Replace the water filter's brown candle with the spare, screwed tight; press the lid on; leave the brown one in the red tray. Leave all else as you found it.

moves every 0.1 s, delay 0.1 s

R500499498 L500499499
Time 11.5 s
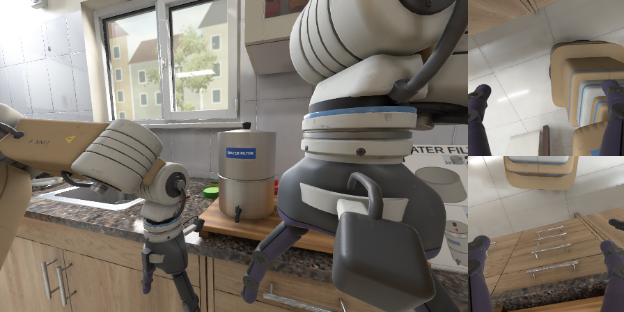C507 R519542277500600500415500553126t500426646i500574647e554499232 L470578312500600500585500447126t500575646i500426647e415504307 E532507

R500498498 L500498498
R500496498e500498501 L500495498e501494497
R501492498e500494501 L500491498e501487493
R501488498e499491501 L501487498e501483492
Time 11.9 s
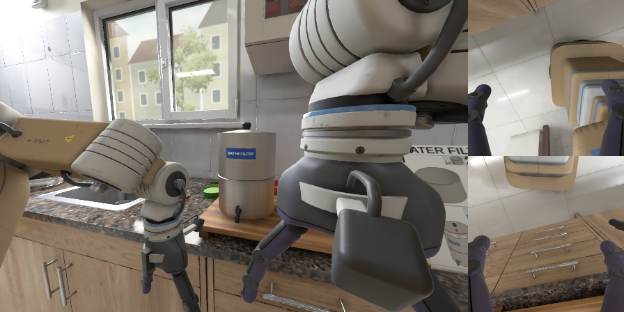C507 R520542277500600500415500553126t500426646i500574647e554499232 L470578312500600500585500447126t500575646i500426647e415502305 E532507

R500486498e499489501 L500485499e501482493
R500482498501500500500e498486501 L500482499e500479493
R500479498e499483501 L500480499e501476493
R500476498e499481501 L500476499501500500500e501473492
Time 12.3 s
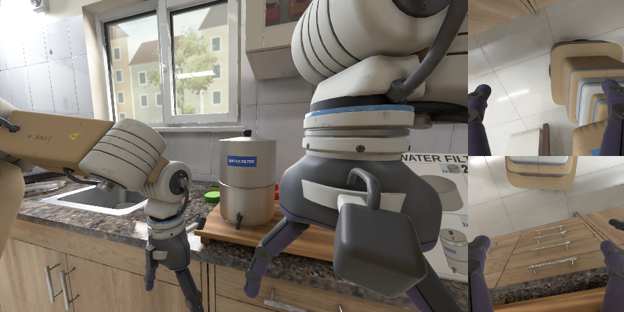C507 R520541278500600500415500553126t500426646i500574647e554499233 L471578313500600500585500447126t500575646i500426647e416500303 E532507

R501474499e499481501 L501473498e501473492
R501474499e499482501 L501473498e501474491
R500476498e499482501 L500476499e501475493
R500477498e498481501 L500477499e501476495
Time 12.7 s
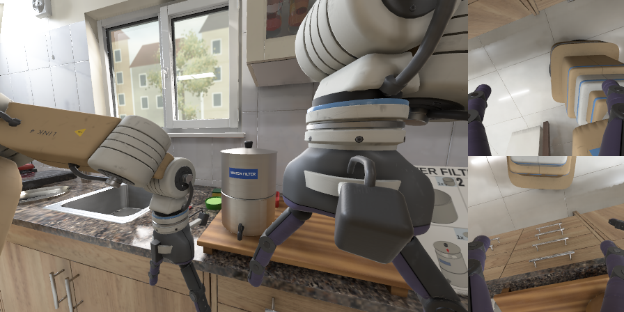C507 R522540280500600500415500553126t500426646i500574647e555500235 L472577315500600501585500447126t500575646i500426647e417498301 E532507

R500479499e498481500 L500478499e502477497
R501479498e498481500 L501478499e502477496
R500478497e499482500 L500478498e502477496
R500478497e498482500 L500479498e501478497
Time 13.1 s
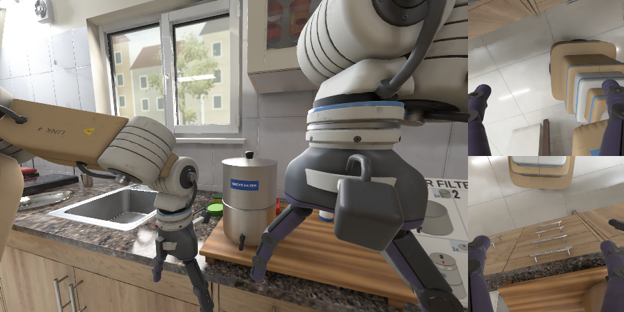C507 R522540282500600500415500553126t500426646i500574647e556500236 L473577317500600500585500447126t500575646i500426647e419497301 E532507

R499478497501500499500e497480499 L500479499e501478498
R499477496e497480499 L500478499e502478497
R499476496501500499500e498480498 L501478498e502478497
R499477496e498480498 L501479498e502478498
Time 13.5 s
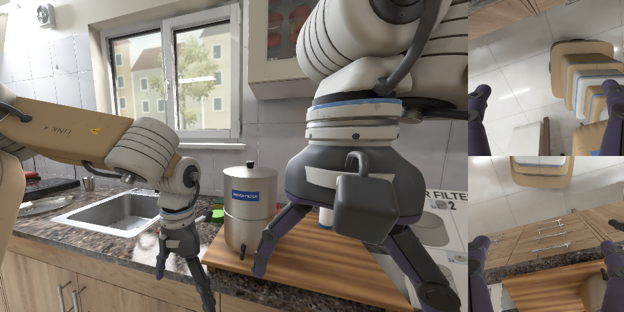C507 R523539282501600501415500553126t500426646i500574647e555500236 L474577318500600500585500447126t500575646i500426647e420496300 E532507

R499475496502500500500e498479498 L501478499e502477497
R499475496e498479498 L500478499e501478498
R499476496501500499500e498479498 L500478498e501479499
R499477496501500499500e498480499 L500479498e501479500
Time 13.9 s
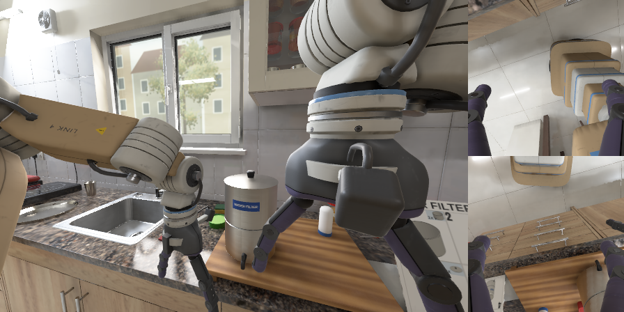C507 R523538283502600503415500553126t500426646i500574647e555499235 L475577319500600500585500447126t500575646i500426647e421495300 E532507

R499477496e498480499 L500479499e502480501
R500477496501500500500e498479499 L501479499e501480501
R500476496e498480499 L501477498e501480500
R500476496501500499500e498480499 L500477498e501480500
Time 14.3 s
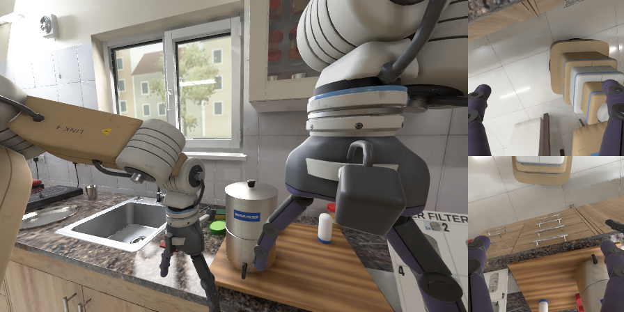C507 R523537283502600504415500553126t500426646i500574647e555499235 L476577320500600500585500447126t500575646i500426647e422495301 E532507

R499477496e498480499 L500479499e501480501
R499478497e498480500 L500480499e501480502
R499476497501500500500e499479500 L501477499e501480501
R500477497e499479499 L501477498e501480501
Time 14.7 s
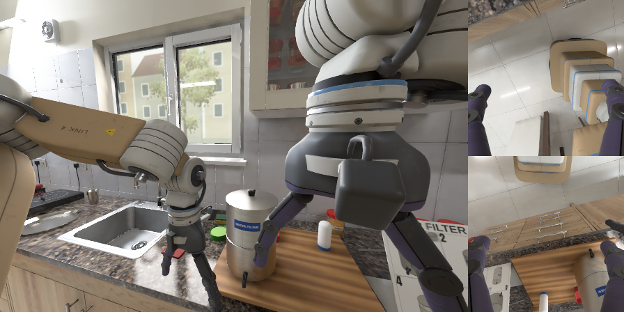C507 R523537283503600505415500553126t500426646i500574647e555498235 L476577321500600500585500447126t500575646i500426647e422496302 E532507

R500478497e499480499 L500479498e501480502
R500478497e499481500 L500479498e501481502
R500476497501500499500e499480500 L500477498e501480501
R500478497e499480500 L500479498e501480501
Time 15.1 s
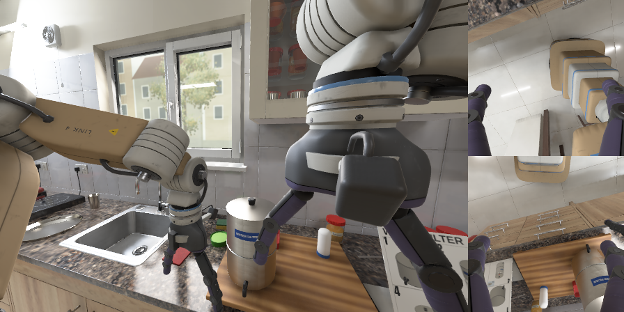C507 R523536283504600506415500553126t500426646i500574647e555498235 L476577322500600500585500447126t500575646i500426647e423496303 E532507

R499477497e499479500 L501478498e502479501
R500478497e499480500 L501478498e502479501
R500477497e500480500 L500477499e501479501
R500477497501500500500e500480501 L500478499e501480501
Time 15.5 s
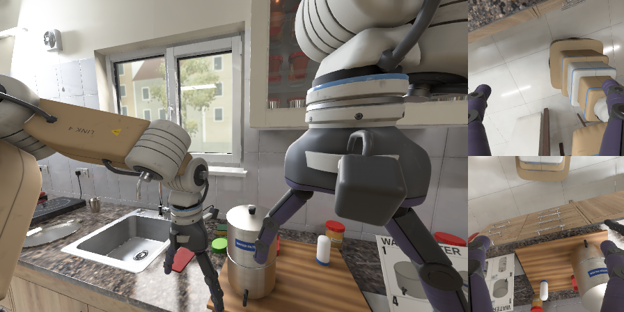C507 R523536283504600506415500553126t500426646i500574647e555498234 L477577322500600501585500447126t500575646i500426647e423496303 E532507

R500477497e500480501 L500478498e501480502
R500477497e500479501 L501478498e501479502
R500477497e499479501 L501477498e502479501
R500478497e499480501 L500478498e502479501
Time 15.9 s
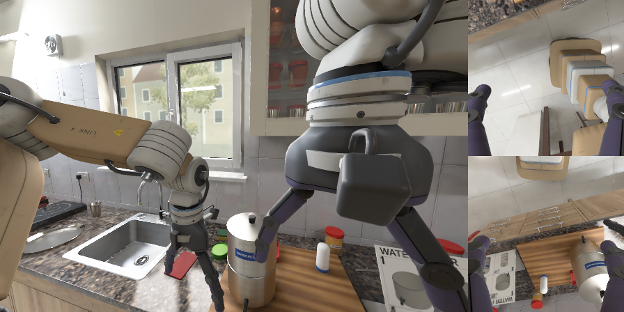C507 R523536283504600507415500553126t500426646i500574647e555498234 L477578323500600500585500447126t500575646i500426647e424496304 E532507

R500479497e499480501 L500479498e501480502
R500482497e499480501 L500482498e501481503
R501484498e499481501 L501484499e502483504
R501488498e499487501 L501487499e502487503
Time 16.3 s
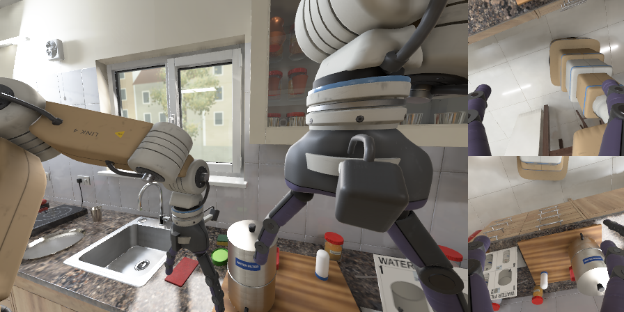C507 R523537283504600507415500553126t500426646i500574647e555497234 L477579323500600500585500447126t500575646i500426647e424497305 E532507

R501492498e499494501 L500491498e501493501
R500495497e500498502 Le501497500
R500497497
hold
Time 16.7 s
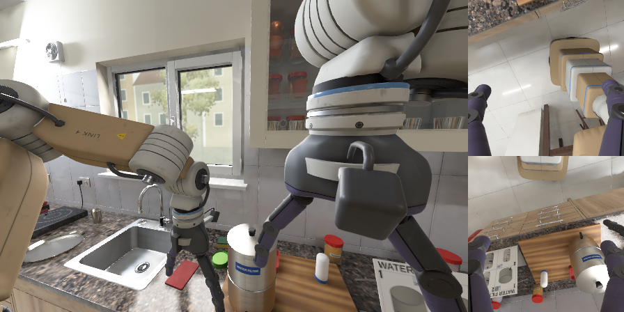C507 R523537283504600507415500553126t500426646i500574647e554497234 L477580323500600500585500447126t500575646i500426647e424497305 E532507

hold
L501497498 E493508
E475531
E447564
E420597
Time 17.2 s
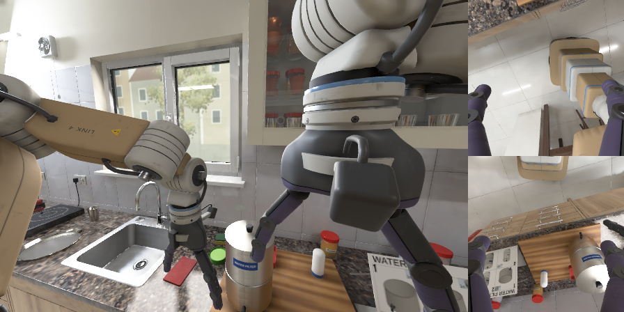C511 R520536284504600507413500548126t500426646i500574647e554496237 L472578321500600500587500452126t500575646i500426647e420495300 E529511

E401620
E394629
E401620
E423594
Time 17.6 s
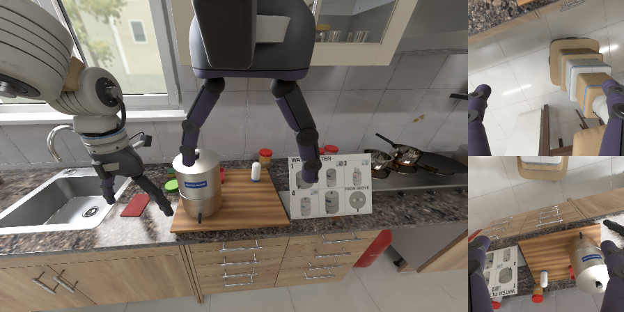C539 R496524289501600508401500510126t500426646i500574647e545484259 L437566304500600500599500490126t500575646i500426647e397484264 E506539

E453557
hold
hold
hold
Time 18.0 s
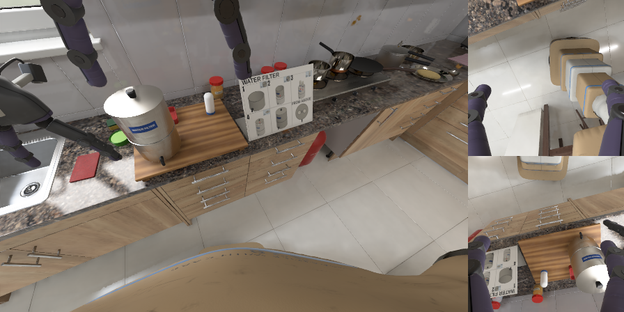C554 R483519290499600508401500489126t500426646i500574647e538479271 L422561292500600500599500511126t500575646i500426647e392478245 E493554

hold
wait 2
R502498499
R502494499e499497501 L501494499e500496502
R502487498e499489500 L501487499e500488502
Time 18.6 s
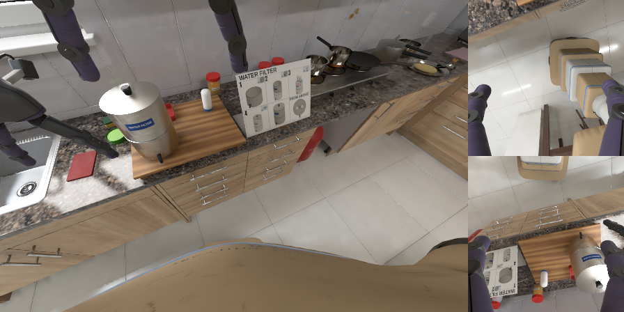C555 R483518290499600508401500488126t500426646i500574647e538479271 L422561292500600500599500511126t500575646i500426647e392478244 E493554

R502479498e499481499 L502479499e501481501
R502473498e499478499 L502473498e502477500
R502474499e499479500 L502473498e502478500
R502476499e499481501 L501476499e501479501
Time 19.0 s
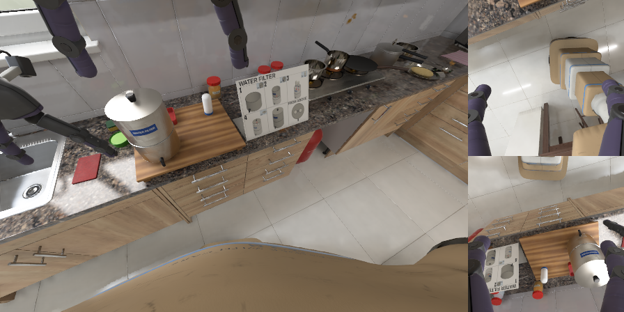C555 R483517290499600508401500489126t500426646i500574647e538478271 L422559292500600500599500511126t500575646i500426647e392478244 E493554

R501478499e498481501 L501478499e501480502
R501479499e498481501 L501478499e500480502
R502479499e498481501 L502478499e500480502
R502483498e498481501 L502482499e499481504
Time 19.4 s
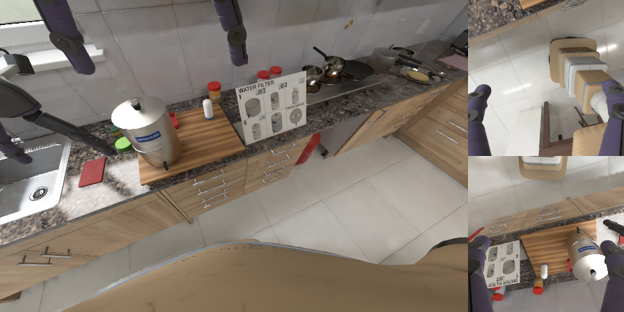C555 R483517290499600508401500489126t500426646i500574647e538478271 L422559292500600500599500511126t500575646i500426647e392478244 E493554

R502490498e498486500 L502490499e499487505
Re498495500
hold
L501498498
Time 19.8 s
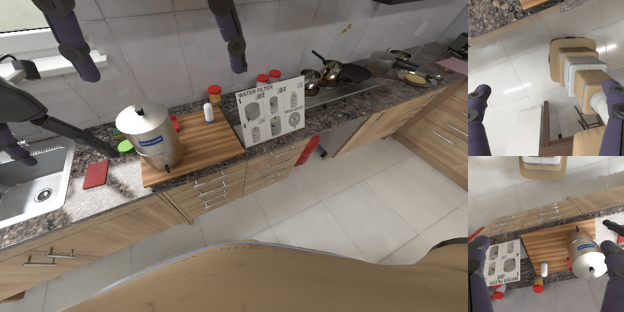C555 R483519290499600508401500489126t500426646i500574647e538478270 L422561292500600500599500511126t500575646i500426647e391478245 E493554

hold
hold
B503503504
B509509515
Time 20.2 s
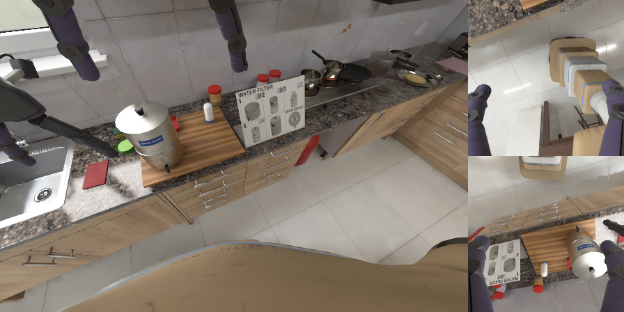C554 R483518290499600508401500489126t500426646i500574647e537478271 L422561292500600501599500511126t500575646i500426647e391478245 E493554

B516518528
B523526539
B529533550
B533539559
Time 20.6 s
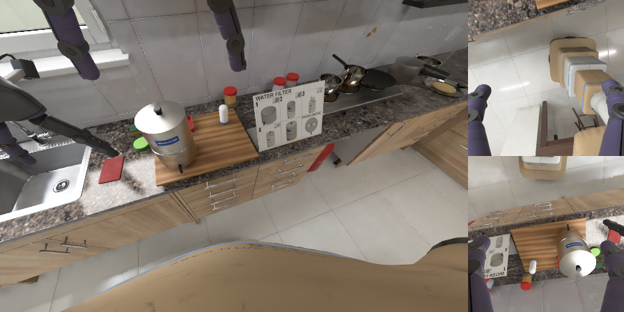C554 R482518291499600508401500488126t500426646i500574647e539479269 L421561293500600500599500511126t500575646i500426647e392478246 E493554

B537544566
B539546569
B539547570
B538545567
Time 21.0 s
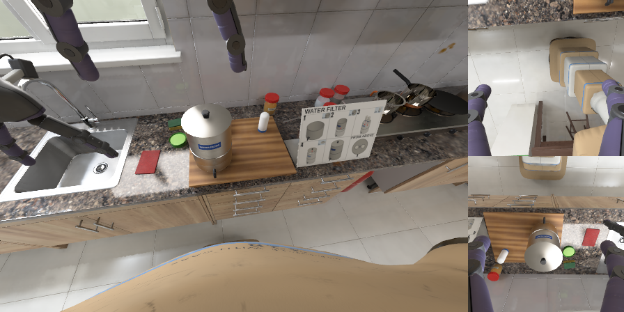C555 R482518290499600508401500489126t500426646i500574647e537478270 L422561292500600500599500511126t500575646i500426647e391478244 E493554

B535541562
L504498497500500500500 B531536555
B526530545
L504498498 B519521532
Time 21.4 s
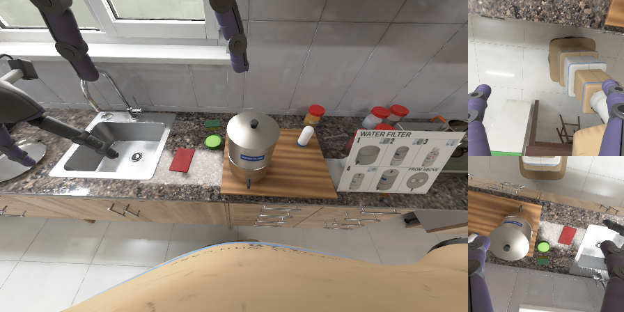C555 R483518290499600508401500489126t500426646i500574647e539478269 L422561291500600500599500511126t500575646i500426647e392478243 E493554

B511512518
hold
hold
hold
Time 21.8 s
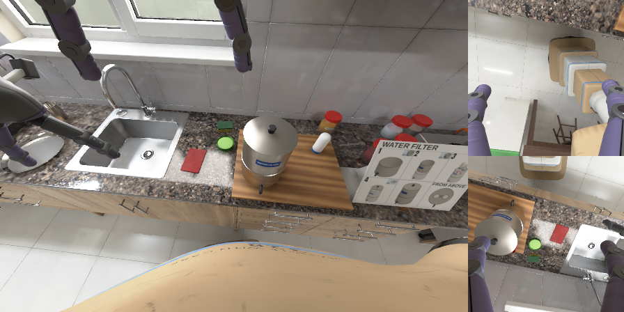C555 R484518290499600508401500489126t500426646i500574647e539477270 L423560292500600500599500511126t500575646i500426647e392478244 E493554

hold
hold
hold
hold
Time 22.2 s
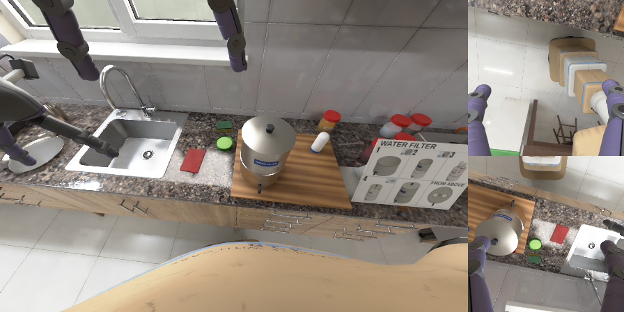C555 R482518290499600508401500488126t500426646i500574647e538479270 L422561292500600500599500512126t500575646i500426647e391478245 E493554

hold
L503498498
Re500498496
R501500499e502494489
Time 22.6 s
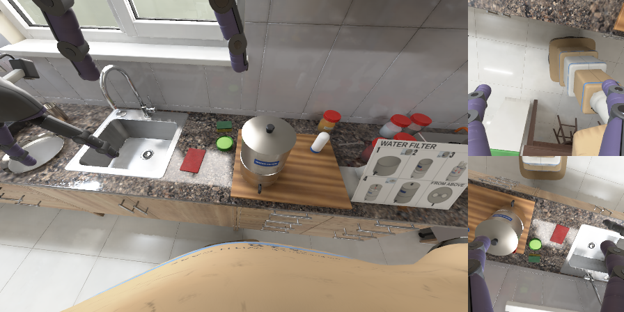C555 R483518290499600508401500489126t500426646i500574647e538478270 L422561292500600500599500511126t500575646i500426647e391478245 E493554

Re503491484
Rt500501500i500499500e504491483 Lt500499500i500501500
R505501503500507502500t500512500i500488500 L499502500503500498500t500488500i500512500
R510505509499519505500e506496497 L494506502506500495500e475518496
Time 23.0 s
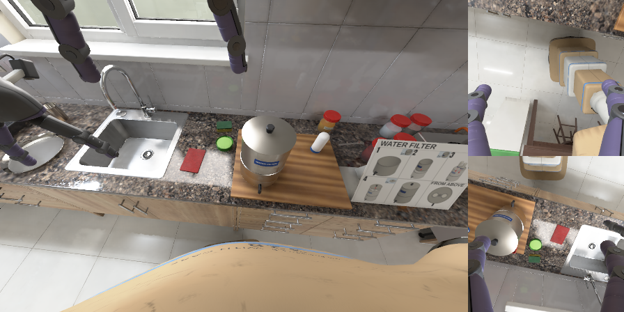C555 R483519291499600508400500492125t500429647i500570647e540474263 L421561293501600502599499511125t500571646i500429647e390479244 E493554

R511507513498525506500t500511499i500489499e505498501 L491508503508500493500t500489500i500511500e467524493
R510508513498524505500t500507499i500490499e504498499 L491508503508500494500t500493500i500511500e472522490
R510508510498523504500t500506500i500489500e507494489 L492508503508500494500t500494500i500511500e476520488
R512507509498523504500t500505500i500488500e512490481 L493507502508500494500t500495500i500511500
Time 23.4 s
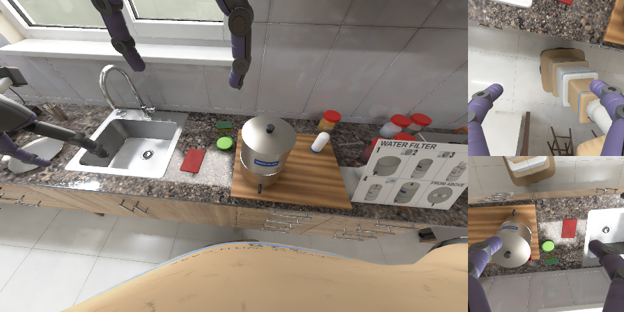C555 R487523296494600506404493529097t500442646i500555646e543472260 L417565295511598513599487511097t500558647i500445647e378489240 E493554

R514508512498525505500t500506500i500488500e514490485 L493508502509500494500t500494500i500511500
R517512518496535507500t500507500i500488500e516492494 L488512504512500491500t500493500i500511500
R520516525494545509500t500508500i500495500e519495503 L483517507516499488500t500492500i500511500
R521519528492551509500t500508500i500495500e523497511 L480520508518499486500t500492500i500504500
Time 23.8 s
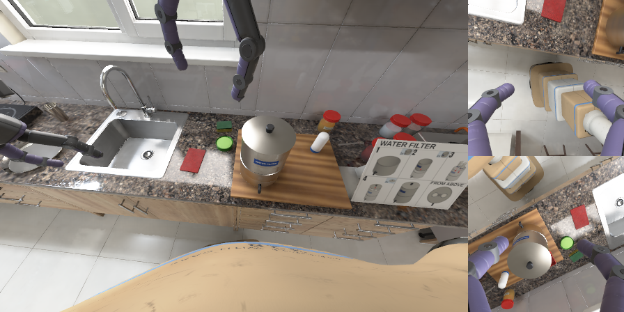C554 R493529305486599504431488572076t500450646i500542647e550469258 L412571298525592530596472507076t500550646i500457647e364506231 E493554

R522519527490551508500t500508500e527500519 L480520508518500486500t500492500i500505500
R524518524489550507500t500497500e530503525 L482519508517500487500t500492500i500504500
R527519523489551506500t500506500i500484498e532507530 L486520508517500488500t500493500e502599482
R528519521488551504500t500504500i500499500e531511534 L492519508516501489500t500498500i500510499
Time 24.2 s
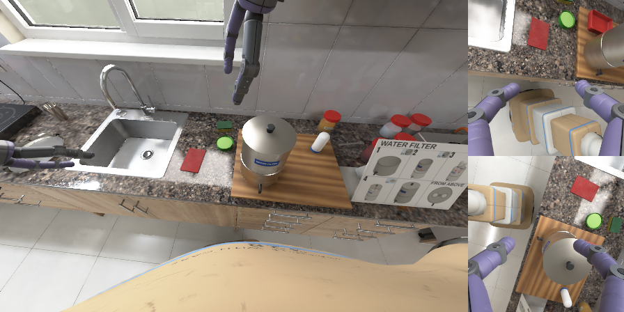C555 R502537316477597501500499600067t500454646i500538646e564469268 L405579302543574551587451497062t500540646i500462647e358547221 E493554

R529519519487551503500t500513499i500486498e530516537 L499516509514501492500t500488498i500523495
R530518516486550502500t500501500i500507501e528520534 L512511511511501496500t500498500i500499500
R533519515486550501500t500499500e525519527 L525507513509503499500
R534520513486550499500 L540503514507505503500
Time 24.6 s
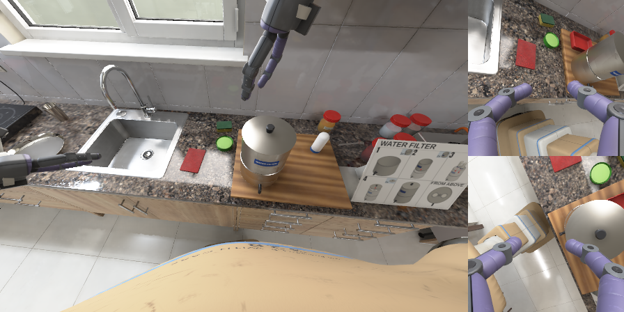C555 R514546324473596499567519571058t500461646i500535647e577477281 L409585308551561561583446485050t500536646i500469646e363564218 E493554

R535519510486549498500 L549500515505505505500t500502500e493484527
R534517508488546498500i500502500 L549499513504505506500e494484536
R533516506489543497500 L546498512504504505500e501497543
R534517504489543496500 L546498513503504505500
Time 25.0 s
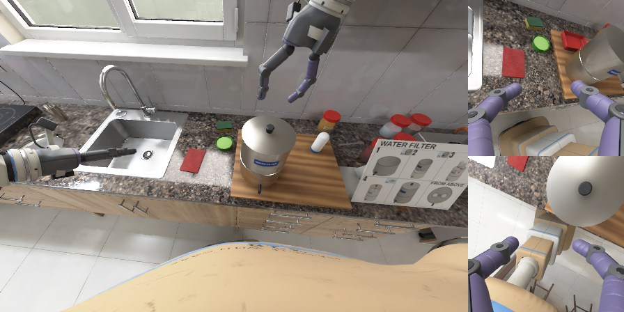C555 R528554328475597499597525508063t500460646i500539647e586483286 L428586314550561561585454476057t500538646i500463647e361560232 E493554

R538518503489547495500 L551498515503506506500e521517568
R543520502490549494500 L555498516504507507500e527506570
R545520501491550494500 L555498515504506507500e530496565
R545520500491551493500 L555498515504506507500e538496563
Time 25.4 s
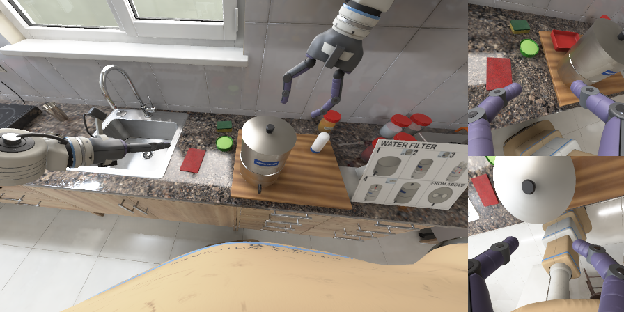C555 R546563329482598499577514438063t500460646i500540647e597488287 L451586321550562560586463466058t500538646i500463647e372563260 E493554

R544519499492550493500 L554498514504506507500
R544519499494552493500 L554498515504506507500
R543520500495551493500e515510499 L554498515504505506500
R543520500496551493500e513509499 L554499515504505506500
